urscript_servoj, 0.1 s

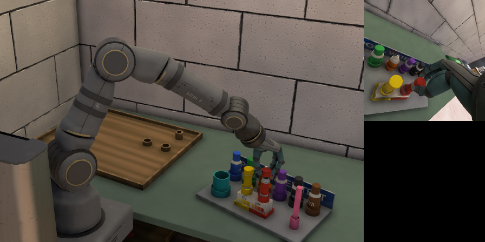R joints 30 20 -26 105 33 22 -30, 378 -386 1008, 2 1 -100, 66 -75 1, 20, tips 14 23 104, 20 56 105, 6 56 105. Torso joints 578. Base. Camera -744 -634 1692, 82 36 -44, 41 -91 2
servoj([0.5309, 0.3553, -0.4620, 1.8264, 0.5808, 0.3885, -0.5265])
rq_move(191)
set_thumb([0.014, 0.023, 0.104])
set_index([0.020, 0.056, 0.105])
set_middle([0.006, 0.056, 0.105])
set_torso([0.578])
set_base([0.000, 0.000, 0.0000])

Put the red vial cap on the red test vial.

servoj([0.5483, 0.3649, -0.4426, 1.8359, 0.6015, 0.3693, -0.5506])
rq_move(236)
set_thumb([0.015, 0.034, 0.101])
set_index([0.019, 0.050, 0.103])
set_middle([0.005, 0.050, 0.103])
